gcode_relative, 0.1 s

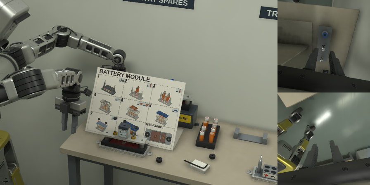R 348 27 196, -5 -17 -98, 95 -30 0, 32. L 426 532 85, -1 0 -100, 30 95 0, 29. Base. Camera 842 -1295 1078, -15 88 -46, 98 18 3

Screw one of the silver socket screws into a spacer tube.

T2 G91 G1 X0.0 Y0.4 Z-1.3
